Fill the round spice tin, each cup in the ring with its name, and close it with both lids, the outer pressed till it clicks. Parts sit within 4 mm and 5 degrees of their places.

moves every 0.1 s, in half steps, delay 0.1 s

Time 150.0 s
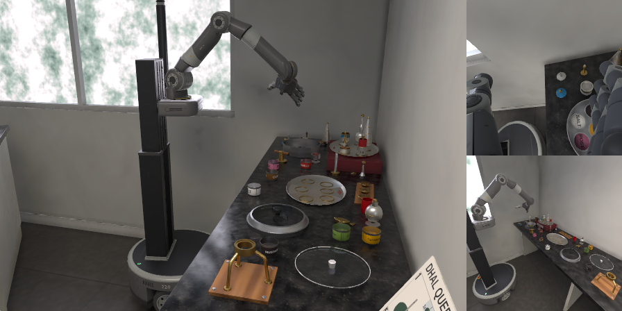C516 R571567782510551585590532471152t500408676i530590678m500590678r470590678e486475747

hold
Ri500503499r500503499
Ri500513494r500513494
Ri500520490r500520490
Ri500528482r500528482
Ri500522485r500522485
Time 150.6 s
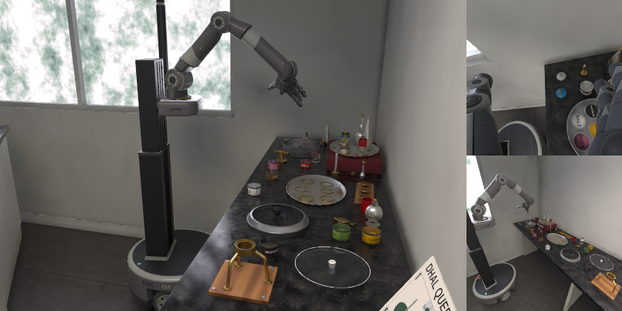C516 R571567782510551585590532471152t500408676i530609669m500590678r470609669e486475747

Ri500515489r500515489
Ri500507494r500507494
hold
Rt500501500m500499500
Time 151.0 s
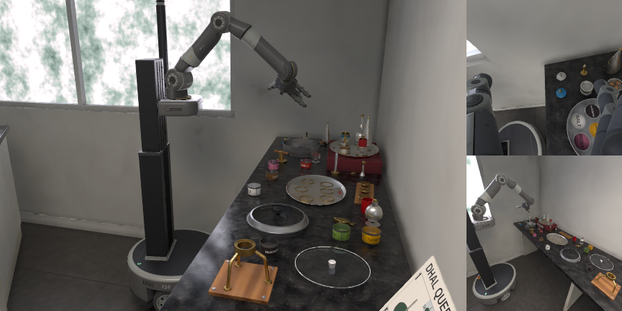C516 R571567782510551585590532471152t500407676i530623659m500590678r470623659e486475747

R494502483498506501500t500509500m500491500
R486506458496514499500t500512500m500488500
R476508430493522498500t500511500m500489500
R469512409489528499500t500509499m500490499
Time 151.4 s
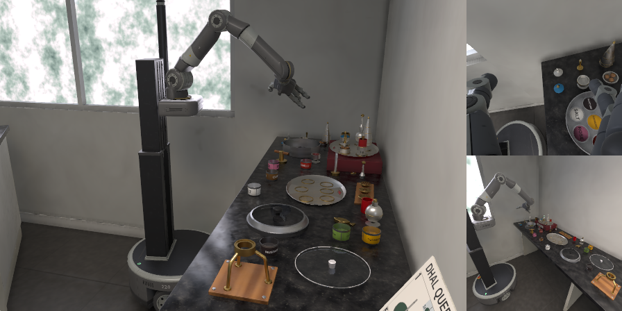C516 R568568774519554582587530461137t500418676i530621661m500578679r470621661e482472746

R468514401487532500500t500508499m500489499
R468514401487532500500t500507499m500489499
R467516399488532502500t500506500m500488500
R467516399488534502500t500507500m500487500
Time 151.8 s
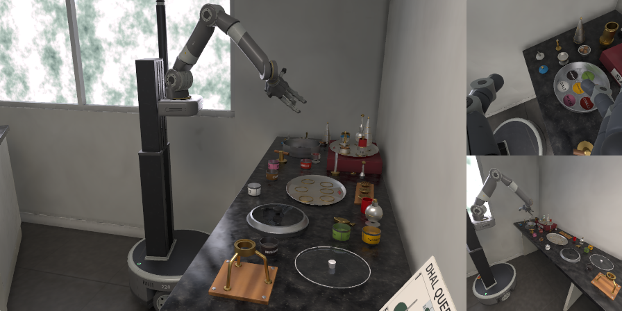C516 R561572751537561570574526438115t500427676i530621661m500565678r470621661e472466745

R468518401487534505500t500508500m500487500
R468518401487532505500t500509500m500487500
R468518401489532506500t500509500m500488500
R468518401489532506500t500509500m500489500
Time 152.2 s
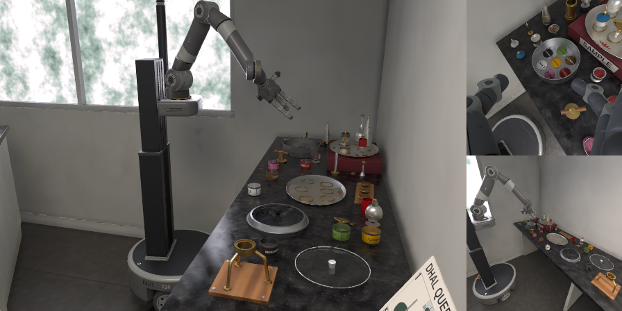C516 R555575731550567555557522421094t500434676i530621661m500551678r470621661e467464744

R470520400487534506500t500509500m500495500
R470520402488534508500t500510500m500496500
R471520404490532508500t500510500
R470522402490532508500t500510500
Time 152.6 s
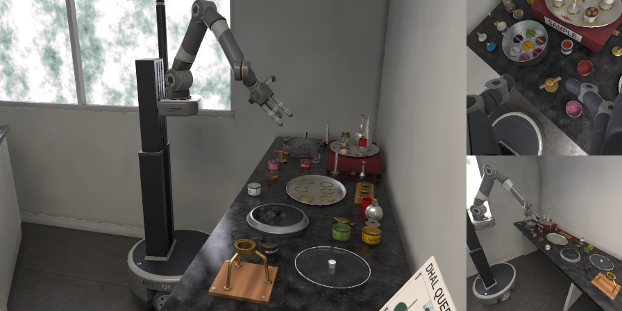C516 R547580706558574533531518407075t500445676i530621661m500543678r470621661e464463742

R470522402491534510500t500500499
R470522402491534510500t500505500i500502498m500489499r500502498
R473524404491534510500i500504496m500499500r500504496
R473526404493534511500t500505500m500502500
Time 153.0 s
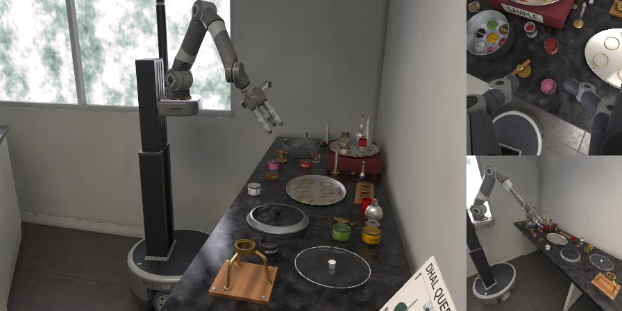C516 R541586683559580513505513401064t500450676i530620661m500537677r470620661e465465739

R473528404493534511500t500505500
R473530404493532511500i500503497r500503497
R474530405494532513500
R476532405496534512500
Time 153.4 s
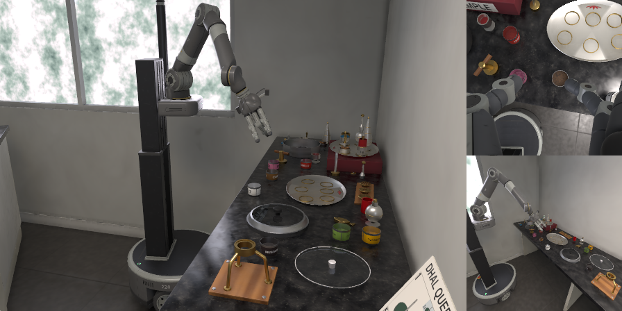C516 R535591664554584498482509402065t500454676i530619662m500542678r470619662e469468735

R476534405495534510500i500503497r500503497
R476538405495534510500i500503497r500503497
R476540407495534510500i500503497r500503497
R478544410498534511500i500503497r500503497
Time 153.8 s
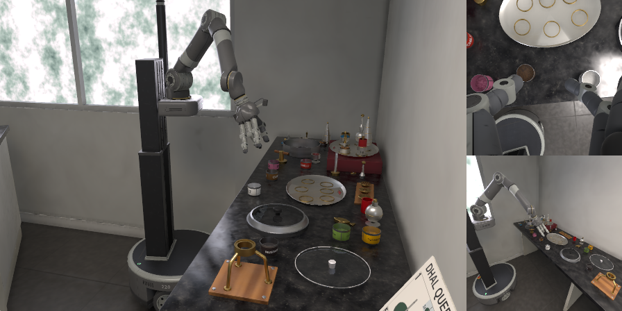C516 R528601640543588482454504411064t500455676i530617664m500543678r470617664e478479728

R478548410500534513500i500504496r500504496
R480552412500532513500i500505496r500505496
R483556419500530513500i500506495r500506495
R485554433502528512500
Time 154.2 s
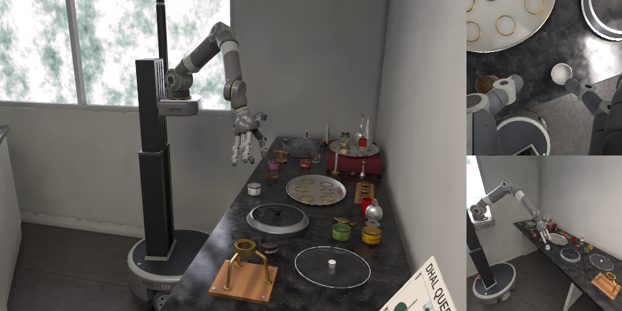C516 R522612620529592474434500425064t500455676i530618663m500543678r470618663e489495720

R490546453501522510500i500505496r500505496
R493536468500516506500i500505496r500505496
R497522484499510503500i500505496
R500510494i500504497r500504496
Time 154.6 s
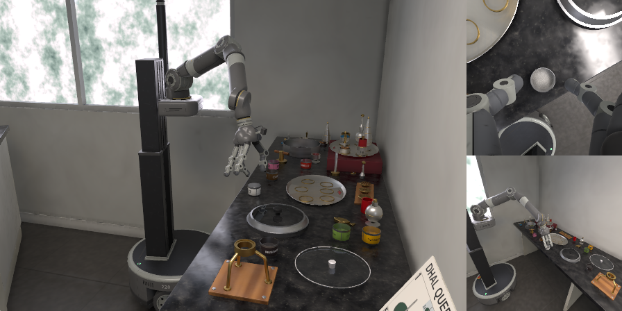C516 R520620612520594473425497434064t500455676i530622660m500543678r470621660e493506717

R502502499
R501500502r500502498
hold
hold
